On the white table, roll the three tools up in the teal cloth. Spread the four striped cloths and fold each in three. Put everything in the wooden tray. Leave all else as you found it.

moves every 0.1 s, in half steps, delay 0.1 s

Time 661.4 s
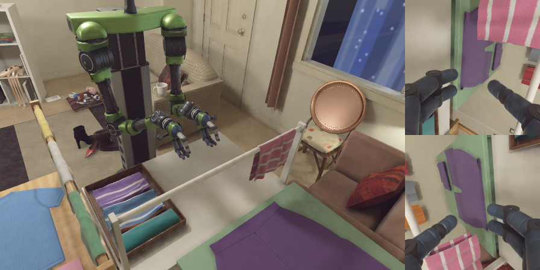C536 R499682465553550431474586543038t500472645i512526647m488526647e398710548 L531682489552550431530413460037t500528646i512474647m488474647e475710609

B515569501
B515566500
B514561500
B513555500
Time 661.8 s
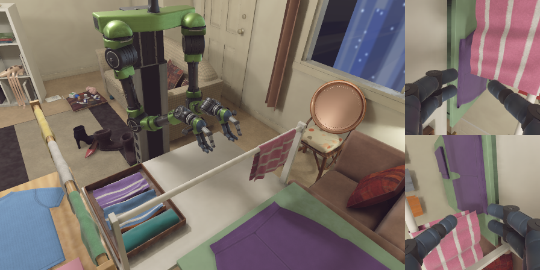C536 R526682477552550431474586543038t500472645i512526647m488526647e423710560 L557683501552550431531413460037t500528646i512474647m488474647e501710621

B511548500
B509539500
B506530501
B504518500
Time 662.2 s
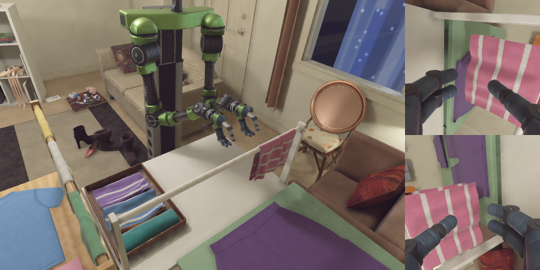C536 R544682487552550431473587542038t500472645i512526647m488526647e437710568 L575683511552550431531413461037t500528646i512474647m488474647e517710626

hold
hold
hold
hold
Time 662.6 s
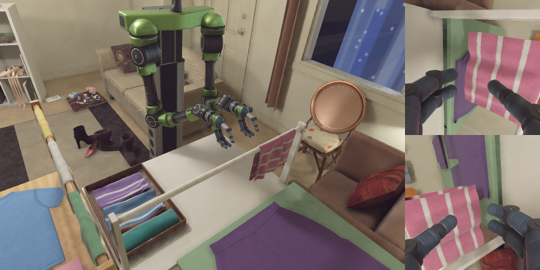C536 R542682485553550431474587543038t500472645i512526647m488526647e439710568 L574682509552550431530413460037t500528646i512474647m488474647e518710626

hold
hold
hold
hold
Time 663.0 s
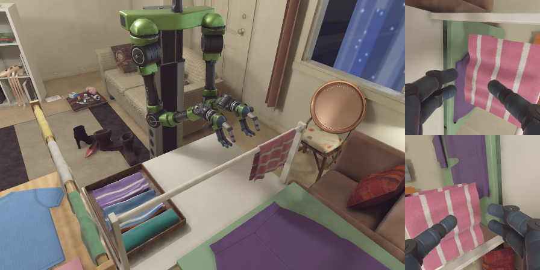C536 R543682485553550431474587543038t500472645i512526647m488526647e439710568 L575682510552550431530413460037t500528646i512474647m488474647e518710627

hold
hold
R503490495496500498500 L502492493496500498500
R511478488491500495500 L510482487492500493500
R521464478484498492500 L520468477486500488500
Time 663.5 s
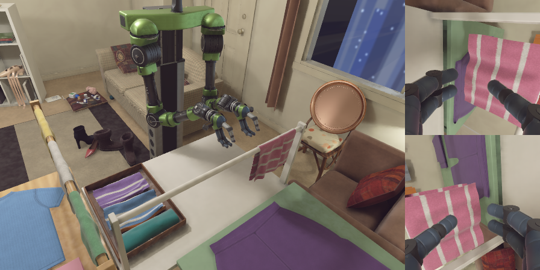C536 R543682485553549431474587542038t500472645i512526647m488526647e440710568 L575681509552549430530413461037t500528646i512474647m488474647e518710626

R530456471478498489500 L530460471480500485500
R535454464474498487500 L535456464479500483500
R539452462473498486500 L537456463478500482500
R536458461473498486500 L533460461478500482500
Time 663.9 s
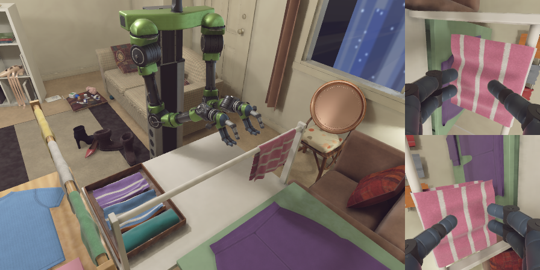C536 R549674481556538426479593532038t500472645i512526647m488526647e444709565 L580674505556538426523407470037t500528646i512474647m488474647e520709622

R533464461476498486500 L530466461478500482500
R530470461481498489500 L526472459482500486500
R529472459485498491500 L526476459487500490500
R527474460489500493500 L528478458489500493500
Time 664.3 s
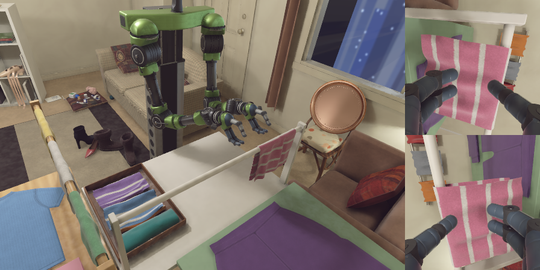C536 R555668474559524423486597519038t500472645i512526647m488526647e450707561 L586668498559524423515403481037t500528646i512474647m488474647e523707616

R526478459489500493500 L528480458491500492500
R525482460492500493500 L526482459491500492500
R525484460492500493500 L525484460492502493500
R521490468493500495500 L522490467493500495500
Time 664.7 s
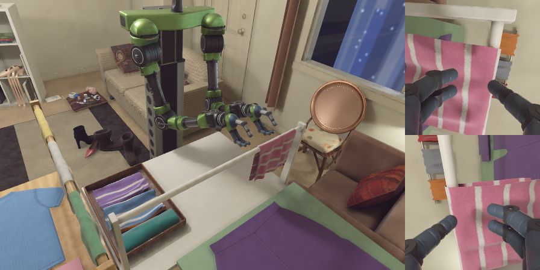C536 R559665469559518422489598515038t500472645i512526647m488526647e454705557 L590665493560518422511402486037t500528646i512474647m488474647e525705611

R516494475493500495500 L516492475495500497500
R509500485 L509496485
hold
R499500496 L498496497499500498500
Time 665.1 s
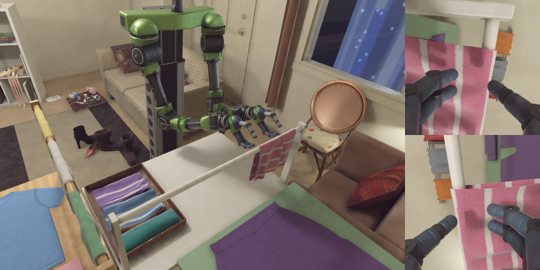C536 R563663464560514421492599511038t500472645i512526647m488526647e457703554 L594664488560514421509401489037t500528646i512474647m488474647e527703607

hold
hold
hold
hold
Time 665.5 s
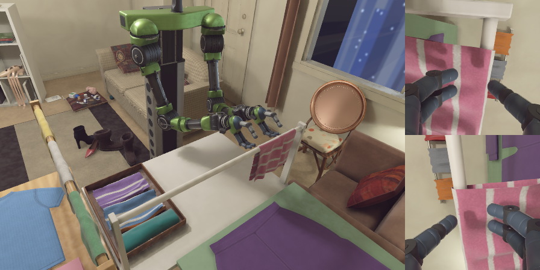C536 R563663464560514421492599511038t500472645i512526647m488526647e457703554 L594663488560514421508401489037t500528646i512474647m488474647e527703607

hold
hold
R493504498 L494498499
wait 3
R496502498
hold
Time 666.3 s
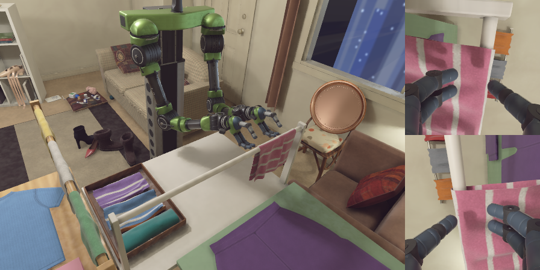C536 R562663464560514421492599511038t500472645i512526647m488526647e457703554 L594663488560514421508401489037t500528646i512474647m488474647e527703607

hold
R502504493 L503500495
R510504487t500501500 L508502488
R518506481 L518504481
R523508474i500499500m500499500 L521504475t500499500i500501500m500501500
R521506475 L520502477
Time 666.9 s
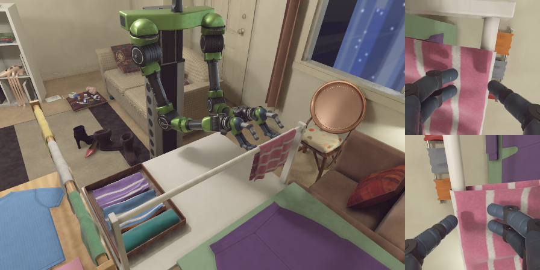C536 R565663461560514421492599511037t500473645i512526647m488526647e459702552 L597664485560514421508401489037t500528646i512474647m488474647e529702605

R515504478 L515500480t500498500
R509502483t500501500 L510500484t500499500
R506500485m500499500 L507496487t500498500i500501500m500501500
R506502488t500504499i500497499m500497499 L504498489t500499500
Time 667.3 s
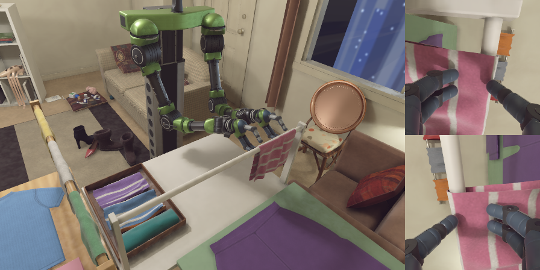C536 R568664458560514421492599511035t500474645i512526647m488525647e462700550 L599664482560514421508401489034t500526646i512475647m488474647e530700602

R504500489t500501500i500499500m500499500 L503496490t500499500
R505496491t500503499i500497499m500497499 L503492490i500501500m500501500
R504492492t500499500i500501500m500501500 L503488490t500499500
R503490490t500503500i500498500m500498500 L503488490i500501500m500501500
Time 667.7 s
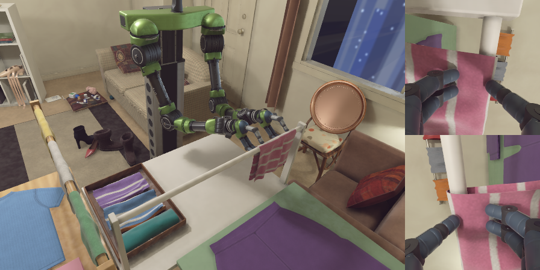C536 R569663457560514421492599511031t500476645i512524646m488523646e463700549 L600663481560513421508401489032t500525646i512475647m488475647e531700601

R504492489t500505499i500496499m500496499 L504488489
R504494489t500508498i500494499m500494499 L504490489t500496499i500503499m500503499
R506496488t500507498i500494499m500494499 L504492489t500492498i500506499m500505499
R506496488 L504492489t500491497i500507498m500507498
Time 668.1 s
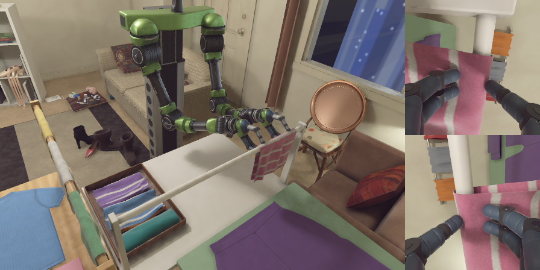C536 R570661456560514421492599511021t500481643i512519645m488519645e465698548 L601661479560513421508401489027t500522645i512478646m488478646e532698598

R507498487t500504500i500497500m500497500 L504494489t500492498i500506499
R506500488 L504496489t500493498i500504499m500504499
R504502489t500504500i500498500m500497500 L503500490i500503500m500503500
Ri500497499
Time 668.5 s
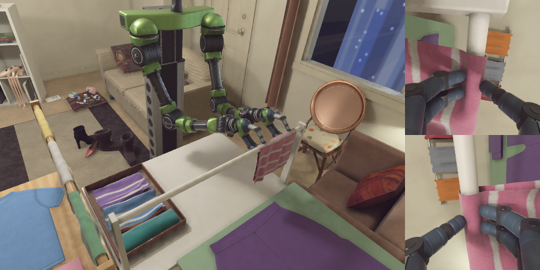C536 R570660455560514421492599511016t500484643i512517645m488517645e466698547 L602660479560513421508401490017t500517643i512482645m488482645e532697597

R504504489t500502500i500498500m500497500 Li500504499
Rt500500501i500498500m500498500
Rt500499501i500499500m500499500
Rt500498501
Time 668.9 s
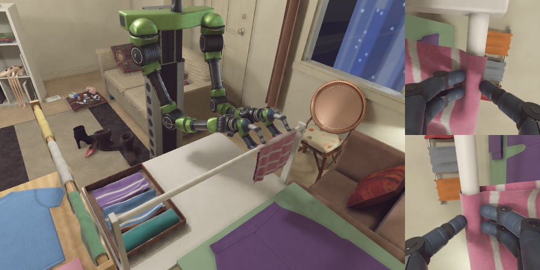C536 R570660455560514421492599511016t500485644i512518645m488518646e466697546 L602660479560513421508401489017t500517643i512482645m488482645e533697597

Ri500500501m500499500
Rt500499501i500499500m500498500
Rt500503499i500496499m500496499 Lt500496499m500503499
Rt500505499i500494499m500494499
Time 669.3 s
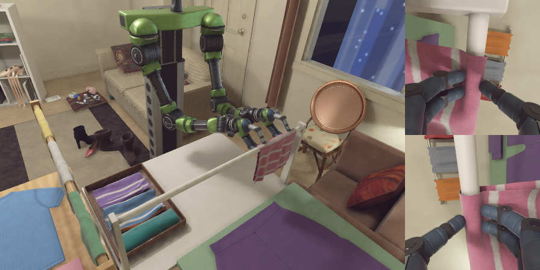C536 R570660455560514421492599511018t500483644i512519646m488518646e466697546 L602660479560513421508401489017t500517643i512482645m488482645e533697597

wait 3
R502502493t500505498 L501500494
R499502496 L498500497
R497500500 L496498501
R494500502 L492498503
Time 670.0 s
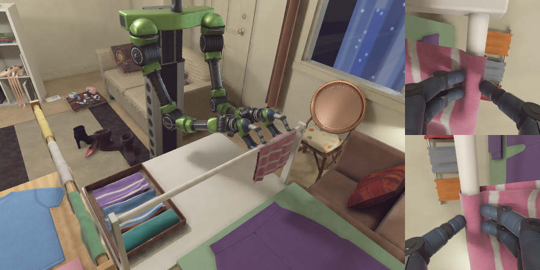C536 R570660455560514421492599511018t500484644i512518646m488518646e466698547 L602660479560514421508401489017t500517643i512482645m488482645e532697597

R492500503 L492498506
R492500506 L491498507
R491498507t500505499 L489496509
R491498507t500505499i500495498m500495498 L491496507t500496499i500503499m500502500
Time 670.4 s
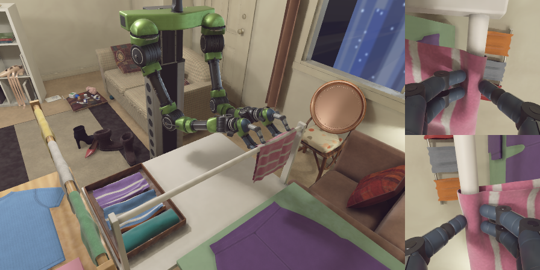C536 R570660456560514421492599511014t500486643i512516646m488516646e465698547 L602660480560514421508401489014t500515643i512484645m488484645e532698598

R492498506i500495498m500495498 L489496506i500503500m500502500
R494500505t500503499i500496499m500496499 L492498506t500498500m500502500
R494500505m500497500 L491498505t500498500i500502500m500502500
R492502503t500502500i500498500 L492498506t500498500i500503499m500502500
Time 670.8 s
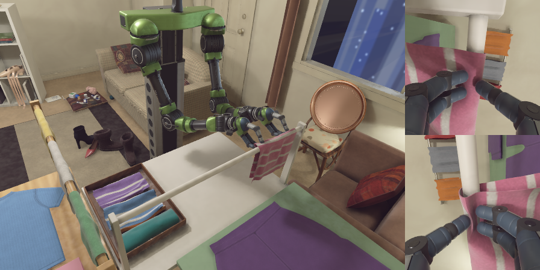C536 R569659457560514421492599511005t500490642i512512644m488512645e464699548 L601660481560514421508401489008t500512642i512487645m488487645e531699599

R492502503t500502500i500498500m500498500 L492496506t500498500m500502500
R492502503m500498500 L492498506t500502503i500501502m500501502
R492502503t500502500i500498500m500498500 L491498505t500502503
R494502505t500502500i500498500m500498500 L492498503t500500503i500501502m500502502
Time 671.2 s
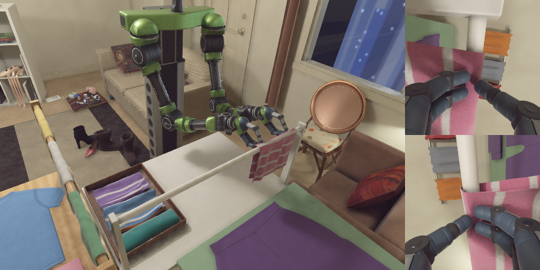C536 R568659457560514421492599511001t500492642i512510645m488509645e464699549 L600659482560514421508401489007t500512645i512488646m488488646e531699600

Ri500498500m500498500 L494498502t500497501i500504501m500504501
Rt500502500i500498500m500498500 Lt500495500i500505500m500505500
Rt500502500i500498500m500498500 Lt500494500i500506500m500506500
R496502501t500498503i500499502m500499502 L496498501t500495500i500506500m500506500
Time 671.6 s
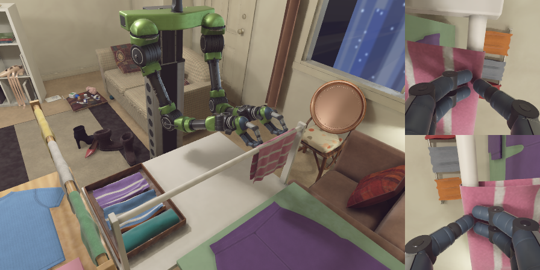C536 R568659458560514421492599511000t500494642i512508645m488507645e463699549 L600659482560514421508401489000t500508646i512493647m488492647e531699600

Rt500498503m500499502 Lt500495500i500506500m500506500
Rt500500502i500498501m500498501 Lt500498499i500502499m500502499
Rt500501501i500499500m500499500 Lt500495498i500505498m500505498
Rt500503499i500498499m500497499 Lt500491496i500507497m500507497
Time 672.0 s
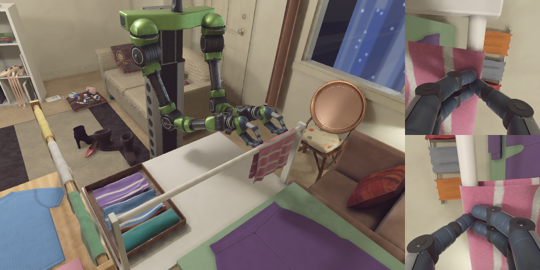C536 R568659458560514421492599511000t500493645i512507646m488506646e463700549 L600659482560514421508401489000t500505646i512496647m488496647e531699600

Rt500506497i500495498m500495498 Lt500490495i500508496m500509496
Rt500507496i500494497m500493497
Rt500505497i500495498m500495498 Lt500491496
Rt500500501i500500501m500499500 Lt500501500i500499500m500500499
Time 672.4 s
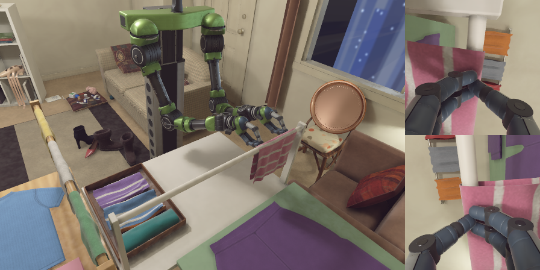C536 R568659458560514421492599511000t500496643i512504645m488504645e463700549 L600659482560514421508401489000t500503645i512497646m488497647e531699600

Rt500500501i500500501 Lm500499500
hold
Lt500499499i500502499m500501499
Ri500498499 Lt500498499m500502499
Rt500502499m500498499
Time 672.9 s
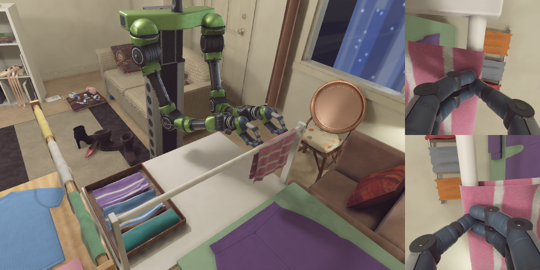C536 R568659458560514421492599511000t500495645i512505646m488504646e463700549 L600659482560514421508401489000t500504645i512496646m488496646e531699600

Lt500498499i500502499m500502499
hold
hold
Lt500498499i500502499
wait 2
Lm500502499
hold
L496500501t500497499
R496502501
Rt500501500i500499500m500499500 L495500504t500498500
R495504504t500497500i500503500m500502500 L494500505t500503500i500498500m500498500
R495504504t500491501i500508501m500508501 L493500508t500508500i500492500m500493500
R494506505t500490501i500509501m500510501 L494502505t500510500i500490500m500490500
Rm500508500 L494502505i500493501m500493501
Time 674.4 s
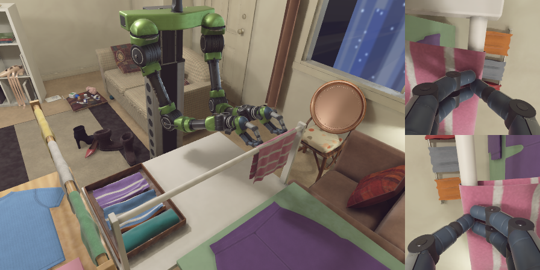C536 R568659459560514421492599511002t500490645i512509646m488508647e463700550 L599660483560514421508401489000t500509645i512492646m488492646e530700601

R494506502t500494500i500506500m500507500 L494504502t500507501i500493501m500493501
R496508501t500494500i500507500m500507500 L496504501t500507500i500493500m500493500
R497508500m500505500 L496506501
R497508500t500495500i500506500m500505500 L498506501t500506500i500494500m500494500
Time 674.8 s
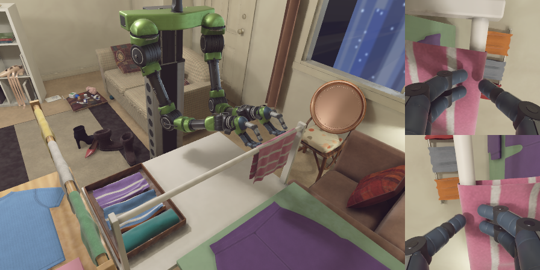C536 R567660459560514421492599511019t500481646i512517647m488517647e462700550 L599660483560514421508401489018t500518645i512483647m488483647e530700602

R497508500 L498506501
R499510498t500495500i500505500m500505500 L497506500t500505500i500495500m500495500
R499512496 L498508497m500496500
R501512494t500497500i500503500m500504500 L499508496t500503500i500497500m500496500
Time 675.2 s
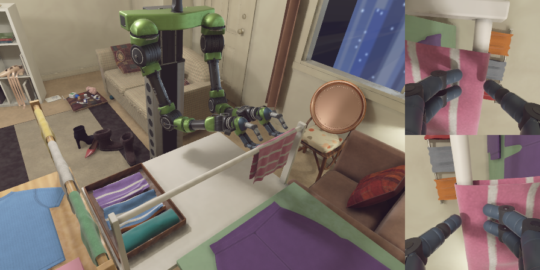C536 R568661459560514421492599511030t500476646i512523647m488522647e462700550 L599661483560514421508401489029t500524645i512478647m488478647e530700602

R503510490m500502500 L501506492i500498500
R504508489 L503504490m500499500
R506506488 L504502489
R506502488 L504500489
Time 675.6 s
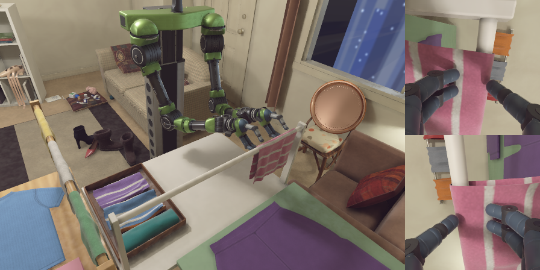C536 R569663458560514421492599511034t500474646i512525647m488525647e463700549 L600663482560514421508401489034t500526645i512475647m488475647e531700601

R504498489 L504494489
R504496489 L504492489
R504496489 L504492489
R504496489 L504492489
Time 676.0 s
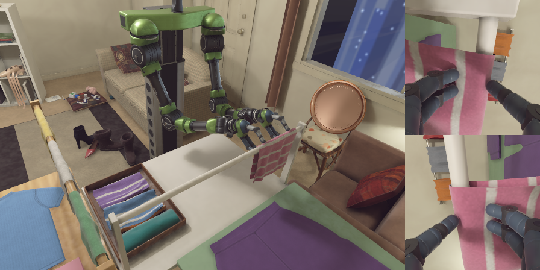C536 R570662457560514421492599511034t500474646i512525647m488525647e464699548 L601662480560514421508401489034t500526645i512475647m488475647e532699599

R504496486 L504494489
R504498486 L504494489
R506500488 L504496489
R504500489 L503496490
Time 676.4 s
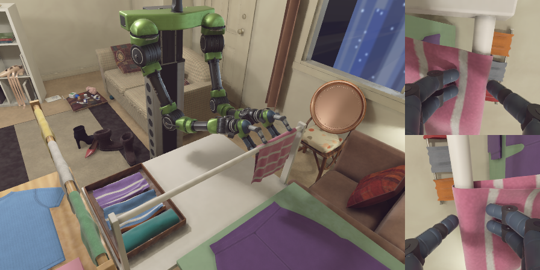C536 R571661455560514421492599511034t500474646i512525647m488525647e466698547 L603661478560514421508401489034t500526645i512475647m488475647e533697598

R504498492 L501494492
R501496494 L499492496
R499494496 L498490497
hold
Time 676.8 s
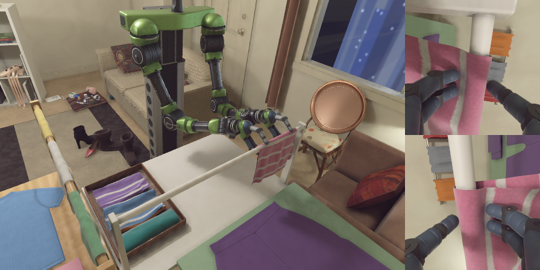C536 R572661453560514421492599511034t500474646i512525647m488525647e467697546 L604661477560514421508401489034t500526645i512475647m488475647e533697596

hold
hold
R497500500
hold
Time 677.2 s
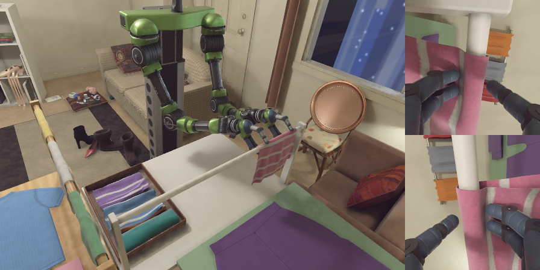C536 R572660453560514421492599511034t500474646i512525647m488525647e467697546 L604660477560514421508401489034t500526645i512475647m488475647e533697596

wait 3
Rt500501500i500499500m500499500 Lt500499500i500501500m500501500
Rt500506500i500494500m500495500 Lt500495500i500505500m500505500
hold
Rt500506500i500494500m500495500 Lt500495500i500505500m500505500
Rt500506500i500494500m500495500 Lt500495500i500505500m500505500
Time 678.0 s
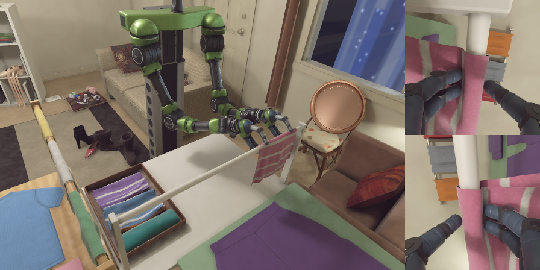C536 R572660453560514421492599511024t500480646i512520647m488520647e467697546 L604660477560514421508401489025t500522645i512480647m488479647e533697596

Rt500506500i500494500m500495500 Lt500495500i500505500m500505500
Rt500506499i500493499m500494499 Lt500495500i500506500m500506500
Rt500502499i500495499m500493499 Lt500499499i500507499m500507499
Ri500497499 Lt500499499i500507499m500507499
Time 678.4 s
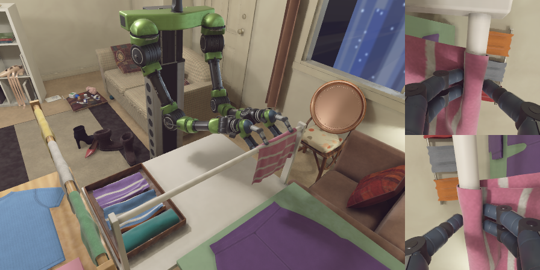C536 R572660453560514421492599511022t500481647i512519648m488519647e467697546 L604660477560514421508401489022t500521646i512482648m488482648e533697596

Rt500506498i500494498m500496499 Lt500495498i500505498m500505498
Rt500510497i500492497m500494498 Lt500490497i500506497m500506497
Rt500513496i500489497m500491497 Lt500487496i500509496m500509496
Li500509497m500509497
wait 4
L496496501
hold
hold
